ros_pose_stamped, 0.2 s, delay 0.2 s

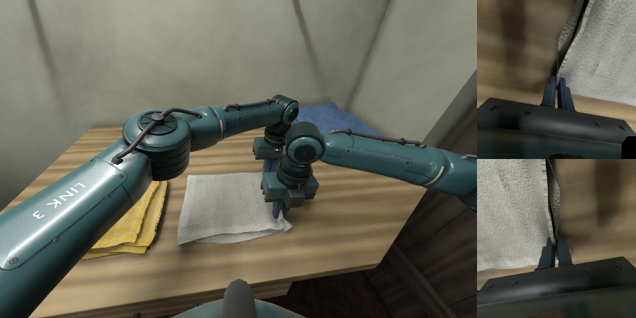R 389 -102 797, 0 7 -100, 14 -99 -7, 7. L 532 -92 798, -2 7 -100, -14 99 8, 6. Base. Head 0 38. Camera 115 0 1181, 79 0 -61, 0 -100 0
right_pose: {position: {x: 0.3886, y: -0.1020, z: 0.7970}, orientation: {x: -0.997, y: -0.071, z: -0.003, w: 0.036}}
right_gripper: {position: 0.0073}
left_pose: {position: {x: 0.5319, y: -0.0920, z: 0.7977}, orientation: {x: 0.070, y: -0.997, z: -0.038, w: 0.008}}
left_gripper: {position: 0.0060}
base: {forward: 0.0000, left: 0.0000, turn_left: 0.000}
head: {pan: 0.002, tilt: 0.663}

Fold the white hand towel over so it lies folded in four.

right_pose: {position: {x: 0.3876, y: -0.0969, z: 0.8010}, orientation: {x: -0.997, y: -0.075, z: 0.002, w: 0.031}}
right_gripper: {position: 0.0066}
left_pose: {position: {x: 0.5316, y: -0.0866, z: 0.8008}, orientation: {x: 0.070, y: -0.997, z: -0.033, w: 0.008}}
left_gripper: {position: 0.0000}
base: {forward: 0.0000, left: 0.0003, turn_left: 0.000}
